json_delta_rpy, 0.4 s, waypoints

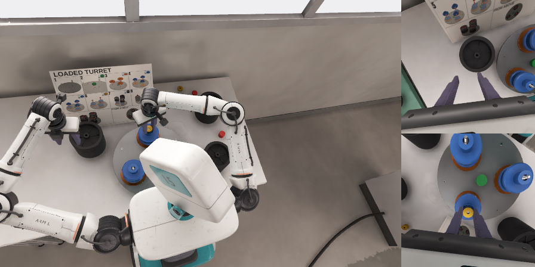R 459 26 151, 0 0 -100, -32 95 0, 30. L 438 346 204, 1 0 -100, -20 -98 -1, 57. Base. Camera -26 146 1196, 35 -30 -89, -28 -94 20

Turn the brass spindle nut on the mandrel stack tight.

{"right": {"position": {"x": 1.0, "y": 0.0, "z": 0.0}, "rotation": {"roll": 0.0, "pitch": 0.0, "yaw": -50.0}, "grip": 0.15}, "left": {"position": {"x": 0.3, "y": 0.0, "z": -0.1}}, "base": {"forward": 0.1, "left": 0.0, "turn_left": 0.0}}
